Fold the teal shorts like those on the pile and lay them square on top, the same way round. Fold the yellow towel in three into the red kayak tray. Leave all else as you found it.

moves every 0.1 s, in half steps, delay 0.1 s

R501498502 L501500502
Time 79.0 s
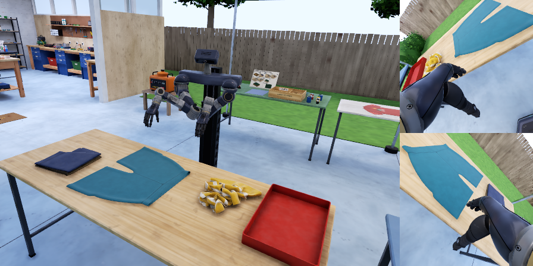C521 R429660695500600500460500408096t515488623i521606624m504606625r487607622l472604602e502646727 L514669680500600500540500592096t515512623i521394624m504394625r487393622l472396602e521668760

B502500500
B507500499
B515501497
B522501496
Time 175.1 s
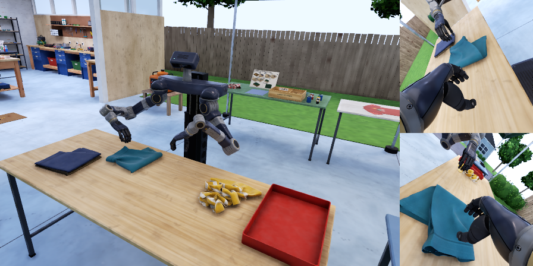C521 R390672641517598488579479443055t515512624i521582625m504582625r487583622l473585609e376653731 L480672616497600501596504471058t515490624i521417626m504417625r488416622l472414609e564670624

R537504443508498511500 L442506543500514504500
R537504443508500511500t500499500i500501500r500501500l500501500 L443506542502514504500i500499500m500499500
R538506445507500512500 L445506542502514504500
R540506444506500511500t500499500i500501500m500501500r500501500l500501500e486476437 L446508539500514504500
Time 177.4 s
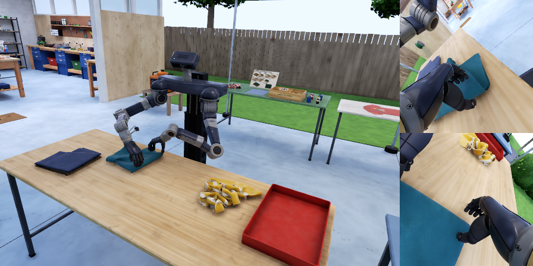C521 R415690601492600505582509443058t515510624i521583625m504584625r487584622l473586609e375644684 L443690641489599507582513444059t515490624i521416626m504416625r488416622l472414609e538675615

R497518506 L489518501
R497522506 L492522502
R497522504502498499500 L496522502
R501524502 L500524500
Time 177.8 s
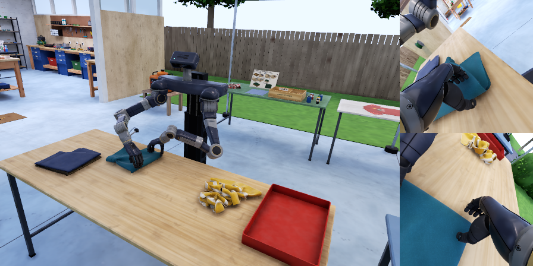C521 R414694601492600505582509443058t515510624i521583625m504584625r487584622l473586609e375646685 L441694641489599507582513444059t515490624i521416626m504416625r488416622l472414609e537675616

R503524501500500500500 L503522501
R503514501 L503514501
R501502502
hold
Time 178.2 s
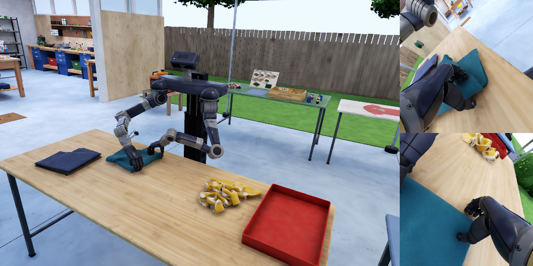C521 R414698601493600506582509444058t515510624i521583625m504584625r487584622l473586609e376648685 L441698641489599507582513444059t515490624i521416626m504416625r488416622l472414609e539677619

hold
L501500502
R501502502 L501504502
R501506502 L501508502
R501508502 L501508502
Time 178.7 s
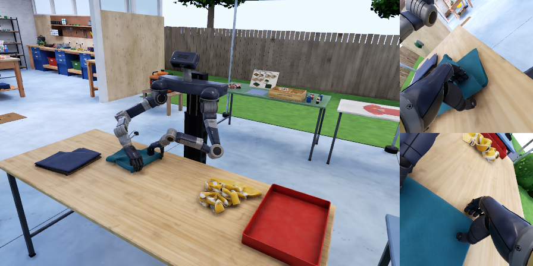C521 R414698601493600506582509444058t515510624i521583625m504584625r487584622l473586609e376648685 L441699641489599507582513444059t515490624i521416626m504416625r488416622l472414609e539677619

R501506502 L499506503
R501506502 L499506503
R501506502
R499508503t500499500
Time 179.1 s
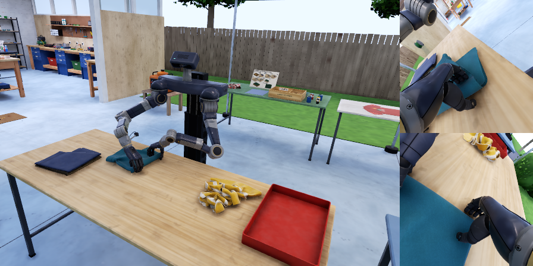C521 R414700602493600506582509444058t515510624i521583625m504584625r487584622l473586609e377649685 L441700641489599507582513444059t515490624i521416626m504416625r488416622l472414609e539677619

R499508503
hold
L500506500
Ri499501500m501501500
Rt501499500
Rm501501501 Lt501501500
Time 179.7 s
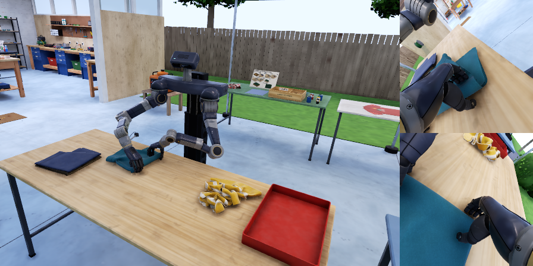C521 R414700602493600505582509444059t514510624i521583625m504584625r487584622l473586609e377649685 L441700641489599507582513444059t515490624i521416626m504416625r488416622l472414609e539677619

Lm499500500
hold
Rt501501500i500499500r500496500l500496500 Lt501499500r500503500l500504500
R496506505499500498500t501507500i500496500m499498500r500494500l500494500 L499504503498500496500t501493500i500503500m500502500r500506500l500506500
R494504506498500496500t501516499i500491500m499496500l500495500 L497504504497500495500t501484499i500508500m501504500
R494504506t502530495i500485499m500491499r500497500l500497500 L496504505498500496500t502471495i500515498m501508499
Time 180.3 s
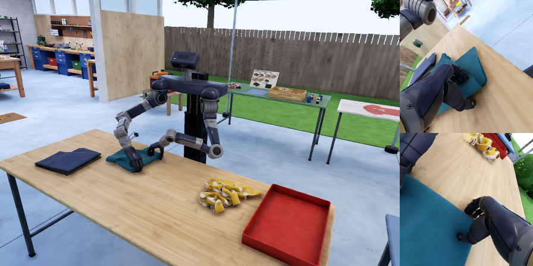C521 R414700602494600505582508444055t515512624i520581625m504583625r487580622l473581609e377649686 L441700641491599506582511444054t515487624i521418626m504417625r488420622l472419609e538677619

R496504505499500498500t502532493i500484498m500490498r500496500l500497500 L497502504t502472493i500517497m500510498r500504500l500504500
R497506504t503533490i500483496m500488498r500493500l500494500 L499504503t501485496i500513498m500509499r500507500l500507500
R499504503t502518494i500489497r500492500l500493500 L498504501t500497500i500506499m500506500r500507500l500507500
R497504504t500503500i500495499m500497500r500496500l500496500 L499504503t500507503i500500501m500502501r500503500l501503500
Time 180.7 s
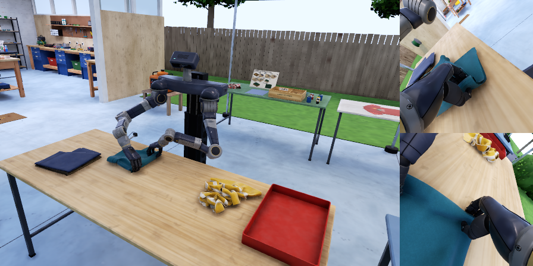C521 R412701602494600504583507444011t517542618i521566623m504571623r487574622l473576609e376650687 L440700642492599506582510444016t516461619i521432624m504428623r488426622l472425609e536677618

R496504505t499487504i500503501m500501501l500499500 L499506503t499513503i500497501m500500501l501500500
R494504506t498479506i500507502m500503502r500502500l500502500 L497504504t499515503i500495501m500499501r500498500l500498500
R494506506i500504502m500500502r500499500l500499500 Lt499510503i500497502m500501502r500501500l500501500
R494506506t498482505l500499500 L497506504t500502501i500497501m500498501r500505500l500505500
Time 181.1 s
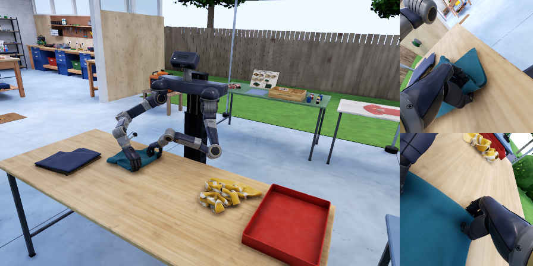C521 R412700603495600504583507444022t516534621i521570625m504571625r487572622l473574609e376650688 L439700642491599506582510444030t515475623i521431624m504429624r488428622l472426609e536677618

R493508508t499490503i500497500m500497500r500496500l500496500 L496506505t501489498i500503500m500500501
R490510508t500503500i500495499m500497499r500494500l500494500 L496506505t502475493i500509498m500504499r500504500l500504500
R490510508t501515496i500490497m500495498r500494500l500494500 L496504505t503467488i500515496m500507499
R492508507t502524491i500486496m500493497 L496506505t504466484i499518494m500509498r500503500l500502500
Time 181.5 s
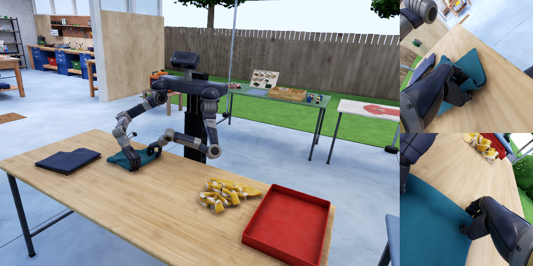C521 R411700603494600504582507444020t516532623i521567625m504568625r487567622l473569609e376650688 L438700643491599506582510444014t515463621i521436624m504432624r488433622l472431609e535677617

R495506507t503528488i500484495m500491497r500497500l500498500 L497508504i499517494m500509498r500504500l500503500
R497506506t504528485i499484494m500491497l500498500 L499506503i499518494m500509498r500504500l500504500
R496506505t504527486i499483494m500491498r500497499l500497500 L498506505t505476487i500519493m500509497r500504500
R496506505t504528484i499481493m501491497r500496499l500497500 Lt505475486i500521493m501509497r500504499l500503500
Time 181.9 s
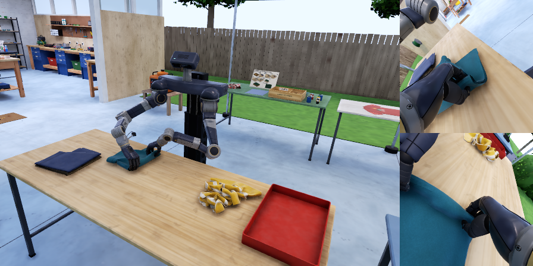C521 R410701604494600504583507444005t516543620i520562624m504563623r487564622l472566609e376650690 L437700643491599506582510444004t515455619i520437624m504436624r488436622l472435609e534676617

R496506505t504528484i500480493m501490497l500497500 L498508505t505474485i499521492m501510497r500504499l500503500
R494506506t504529483i500478492m501489496r500496500l500497500 L497506506t505473484i499522491
R493508508 L497506506t505471483i499522491m500510496r500504500l500502500
R493508508t504530482m500488496r500496500l500498500 L497506506i499523491m500510496l500502500
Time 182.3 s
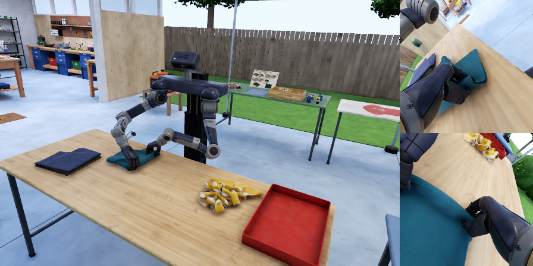C521 R409700605495600504583507444004t517544620i522562624m504563624r487562622l472562609e376651690 L437700644491599505582510444003t516455620i522438624m505437624r488438622l472438609e533676617

R492506507i497477491l500498500 L497506506
R492506507r501496499 L497506506m500511496r500503499
R492508507m501488495l500498500 L496504505t507471483r500503499l500501500
Rt504530482i503476491 Li504523491
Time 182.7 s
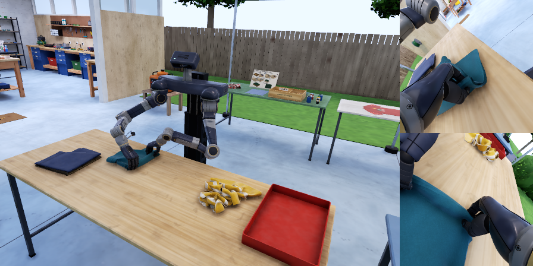C521 R408700606495600504583506444003t517545620i516563625m503562624r487560622l472560609e376651691 L436700644491599505582510444002t513455620i515438624m504438624r487440622l472439609e532676616

R495506503 Lt507470482r500503499
Ri502475490r500497499 Li504524491m501511496l501501500
Rt503531481m500487495 L502506504i504524490
R498508505 Lt507469482r501504499l500501500
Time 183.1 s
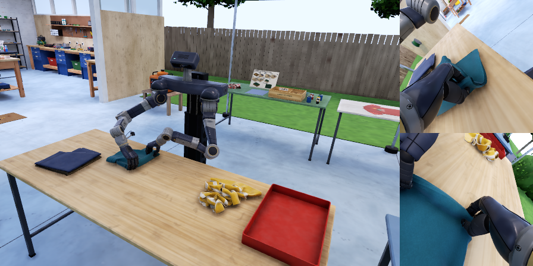C521 R408700606495600504583506444002t518545620i519563625m505562624r487560622l472559609e375651691 L436700644492599506582510444002t513455620i516439625m504438625r487440622l472440609e532676616

R497508504 Lt506469481i500525489m501512495l500502500
Rl500499500 L500508504t505467481i492522491
Lt506467480r501508497
Rr500497500
Lt506465479m500514494l500502500
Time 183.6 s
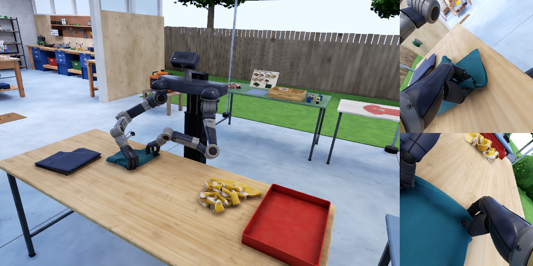C521 R408700606495600504583506444002t517545621i517563625m504561625r487559622l472558609e375651691 L436699644491599505582510444002t515457621i530442625m504438625r488441622l473442609e532676616

hold
Ll500502500
Li489520490m501514494
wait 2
Lt507464478i489519491
Li489519491
hold
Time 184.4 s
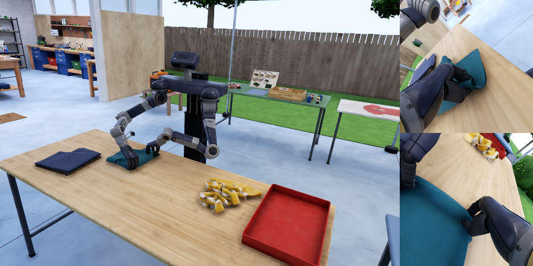C521 R408700606495600504583506444002t517545621i517563625m504561625r487559623l472558609e375651691 L436699644491599505582510444001t514457622i531444625m504438625r488442622l473443609e532676616

Li490520491m500515494l500501500
Li492522490
Lt509465478i496525488
hold
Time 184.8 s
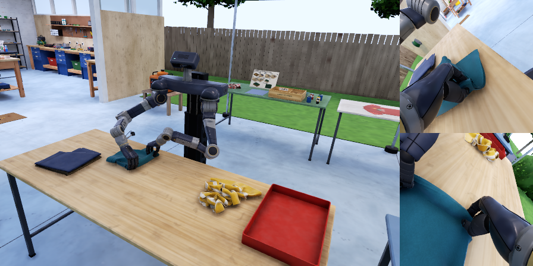C521 R408700606495600504583506444002t517545621i517563625m504561625r487559623l472558609e375651691 L436699645491599506582510444002t510456621i519440626m502438625r488443622l472444609e532676616

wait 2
Ll500501500
Lr501506497
R496504502 L501504502
R496488502500502500500 L501490502
R498474501 L501476502500500496500
R499464503497502499500 L502468504500500496500
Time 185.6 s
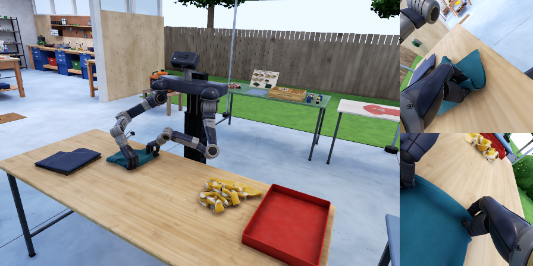C521 R408699606495600504583507444002t517545621i517563625m504561625r487558623l472558609e375651691 L436699644492600505582510444002t511456621i520440626m503438626r488442622l472445610e532676616

R499460503 L502466504498502496500
R499460503497502499500i503475490 L500464504496502497500
R499462503499500498500 L498464505496500497500
R496464505498500496500r500498499 L496464505498498496500
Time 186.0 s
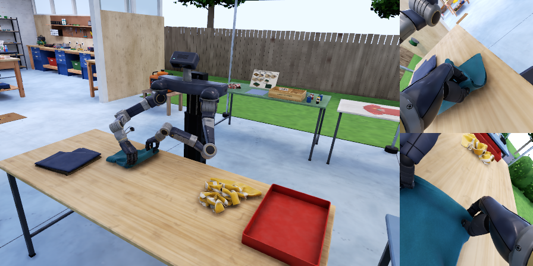C521 R407692606496600503582505443002t517545621i516562625m504561625r487558623l472558609e374648692 L436691645495600504582507443002t511456621i520440626m503438626r488442622l472445610e527672611

R494464506t504532480e490482503 L494464506498500496500
R492464507i504475490m501488495l500499500 L493464508498500496500
R493462508499500498500r501498499 L491464509498500496500
R491462509498500496500 L491464509496500497500
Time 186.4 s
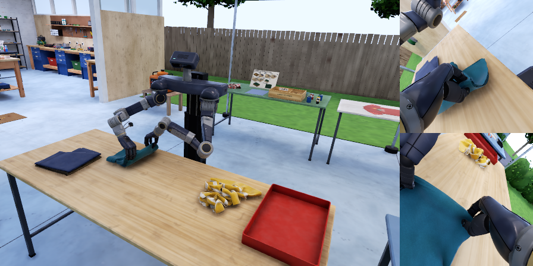C521 R406684607497600502582503443002t518545621i518562625m504561625r487558622l472558609e372645693 L434684646498600503582503443002t511456621i520440626m503439626r488442622l472445610e520668606

R490464510t502533480m500487494r501497499 L490464510496500497500
R488464511499500498500i496475489 L488462511498500496500
R490468510499500498500 L489466508
R496482505i498474488r500497499l500499500 L496482505
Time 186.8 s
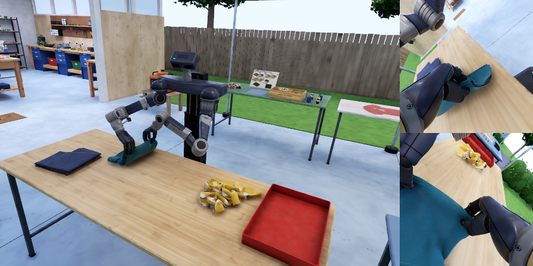C521 R403676609499600501582501443002t520545621i522562626m504560625r488557622l472557609e370643695 L431676648500600501582500443002t511456621i520440626m503439626r488442622l472445610e512662602

Ri502473489
hold
L503498501498500501500
Rt501533479m501487494
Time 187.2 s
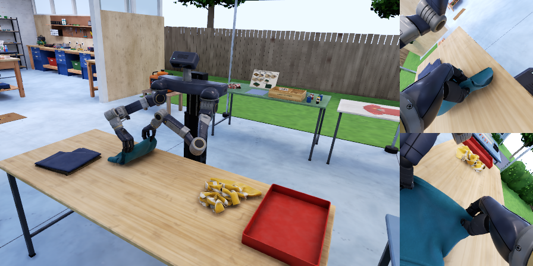C521 R402673609500600500582500443001t520545621i522562626m504560625r487556622l472556609e370642695 L430673648501600501582500443002t511456621i520440626m503439626r488442622l472445610e510660601

hold
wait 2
R504500500
hold
hold
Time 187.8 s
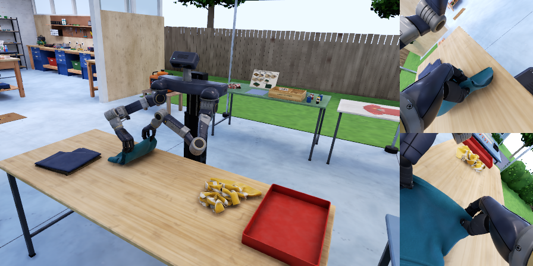C521 R402674609500600500582501443001t521544621i523562626m505560625r487556622l472556609e370642695 L430673648501600500582500443002t511456621i520440626m503439626r488442622l472445610e510660601

hold
R495476503e493484499 L495478503
R487456505e489472497 L484458504500498500500e468466483
R481450503e491472496 L480452504
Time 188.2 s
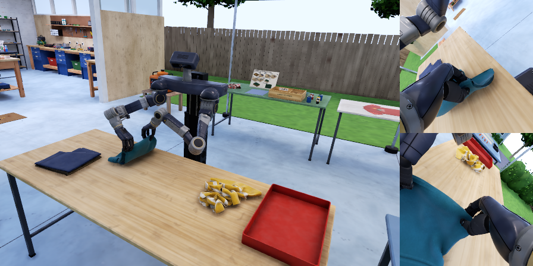C521 R401670609500600500582501443001t521544621i523562626m505560625r487556622l472556609e369641695 L429670648500600500582500443002t511456621i520440626m503439626r488442622l472445610e508659600

R480452502500498500500e493472495 L480452504
R480454502 L479454503500498500500
R480456502 L477456504
R480458502 L477458504
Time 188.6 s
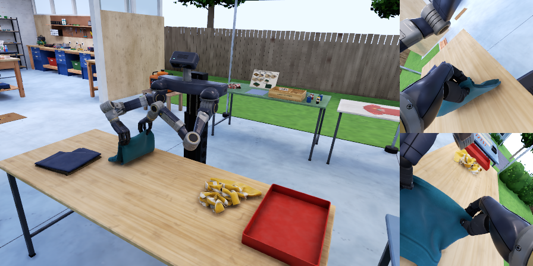C521 R396660610500600500583500444001t521544621i523562626m505560625r487556622l472556609e367634694 L424660649501600500583499444002t511456621i520440626m503439626r488443622l473445610e500650598

R478460501499498498500 L474460503498498501500
R476462502 L471462502
R474464503 L472464504501498502500
R473464501499498503500 L472464504501498502500
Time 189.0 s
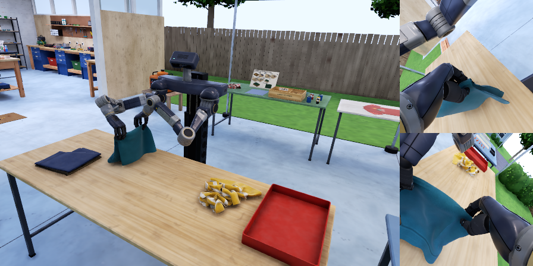C521 R391652610501600500583499445001t521544621i523562626m505560625r487556622l472556609e367630693 L417652649501600500583499445002t511456621i520440626m503439626r488443622l473445609e492643598

R472464499 L469466501
R472466499500498500500 L466468500500498500500
R470468500500498500500e499472489 L466468500500496500500
R468470499500498500500e499466489 L464468501
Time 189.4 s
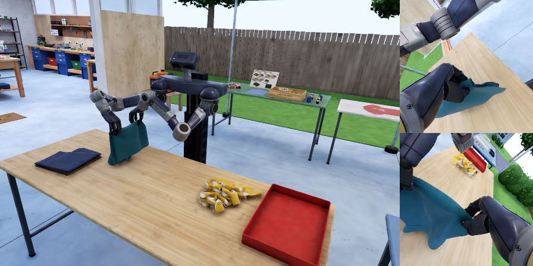C521 R384645610500600500584499446001t521544621i523562626m505560625r487556622l472556609e366625691 L409645649501600500584499446002t511456621i520440626m503439626r488443621l473445609e485637599

R465470499501498502500e502470483 L464470501499498503500
R465470499501498502500e504472482 L462470501499498503500
R465472499500498500500 L460472502
R463474500500498500500 L457474501500498500500
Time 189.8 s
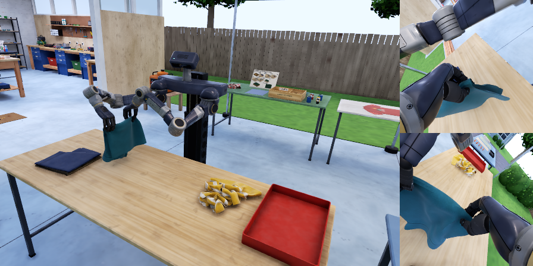C521 R375639609500600500585500447001t521544621i523562626m505560625r487556622l472556609e366618688 L400638649501600500585500448002t511456621i520440626m503438626r488443621l473445609e479630602

R461476499 L457476501500496500500
R460476497499498503500 L456476499
R462478498499496503500 L459478500499498503500
R479486500 L475486500
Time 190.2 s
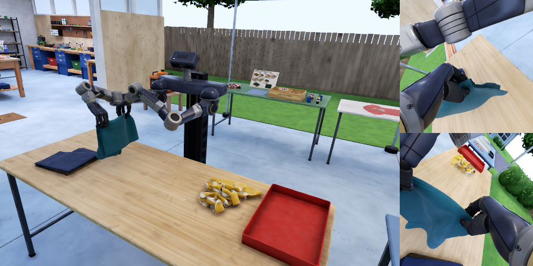C521 R366634608500600500586500449001t521544621i523562626m505560625r487556622l472556609e367612685 L390634649501600501586499449002t511456621i520440626m503438626r488443621l473445609e472623607

hold
hold
L505498502
R503498501
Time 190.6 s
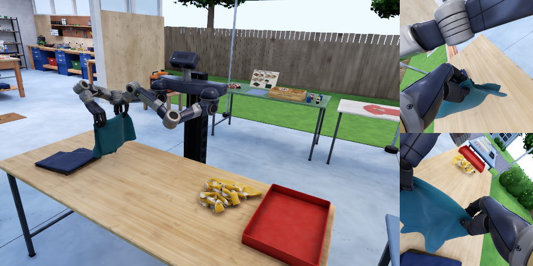C521 R364633608500600500586500450001t521544621i523562626m505560625r487556622l472556609e368610683 L388633649500600500586500449002t511456621i520440626m503438626r488443621l473445609e470621609

hold
hold
hold
hold
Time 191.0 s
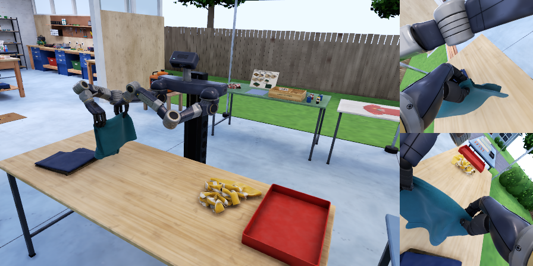C521 R363633608500600500586500450001t521544621i523562626m505560625r487556622l472556609e368610682 L387633649500600500586500450002t511456621i520440626m503438626r488443621l473445609e470621609

hold
hold
hold
hold
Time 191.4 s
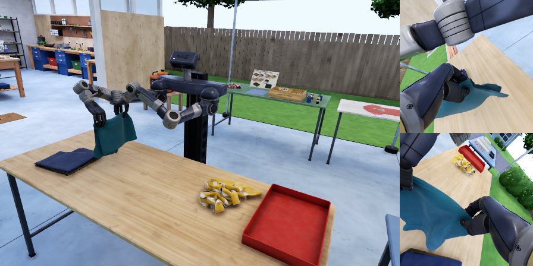C521 R363633608500600500586500450001t521544621i523562626m505560625r487556622l472556609e368610682 L388633649500600500586500450002t511456621i520440626m503438626r488443621l473445609e470621609

hold
hold
hold
hold
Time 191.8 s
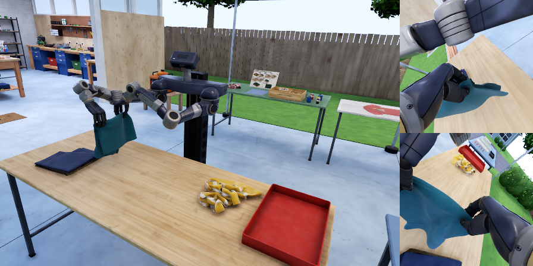C521 R363633608500600500586500450001t521544621i523562626m505560625r487556622l472556609e368610682 L388633649500600500586500450002t511456621i520440626m503438626r488443621l473445609e470621609

hold
hold
hold
hold
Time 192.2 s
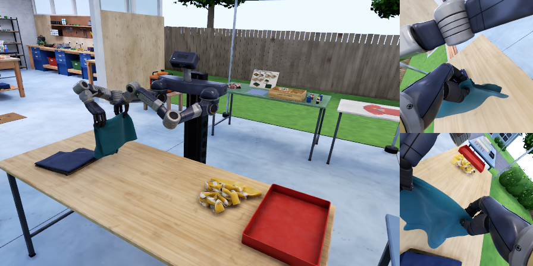C521 R363633608500600500586500450001t521544621i523562626m505560625r487556622l472556609e368610682 L388633649500600500586500450002t511456621i520440626m503438626r488443621l473445609e470621609

hold
hold
hold
hold
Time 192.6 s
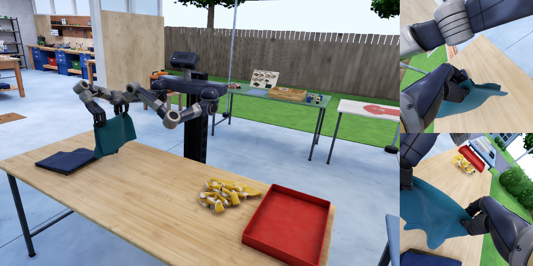C521 R363633608500600500586500450001t521544621i523562626m505560625r487556622l472556609e368610682 L388633649500600500586500450002t511456621i520440626m503438626r488443621l473445609e470621609

hold
hold
hold
hold
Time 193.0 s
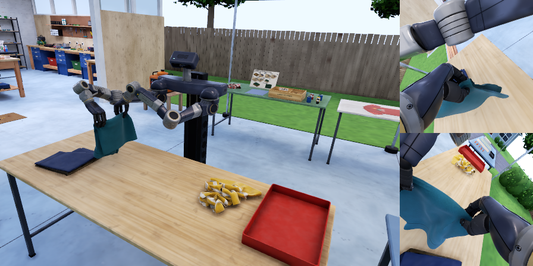C521 R363633608500600500586500450001t521544621i523562626m505560625r487556622l472556609e368610682 L388633649500600500586500450002t511456621i520440626m503438626r488443621l473445609e470621609

hold
hold
hold
hold
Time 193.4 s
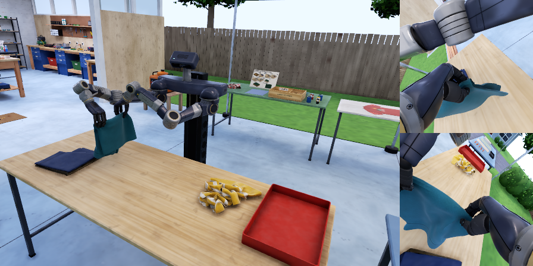C521 R363633608500600500586500450001t521544621i523562626m505560625r487556622l472556609e368610682 L388633649500600500586500450002t511456621i520440626m503438626r488443622l473445609e470621609

hold
hold
hold
hold
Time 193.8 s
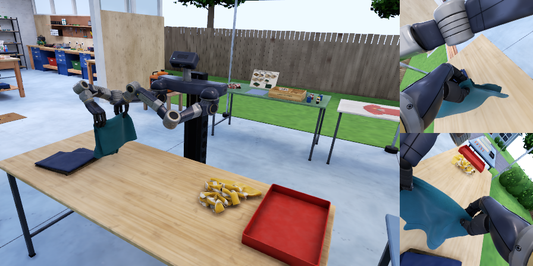C521 R363633608500600500586500450001t521544621i523562626m505560625r487556622l472556609e368610682 L388633649500600500586500450002t511456621i520440626m503438626r488443621l473445609e470621609

hold
hold
hold
B501497501
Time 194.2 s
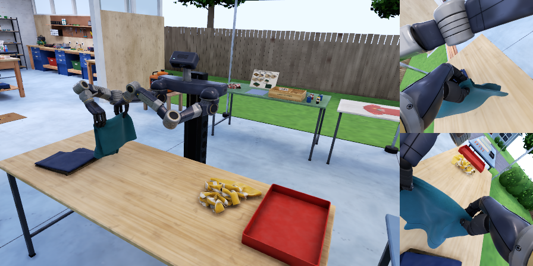C521 R363633608500600500586500450001t521544621i523562626m505560625r487556622l472556609e368610682 L388633649500600500586500450002t511456621i520440626m503438626r488443621l473445609e470621609

B503490502
B506482503
R497500504499500498500 B508474504
B510467506
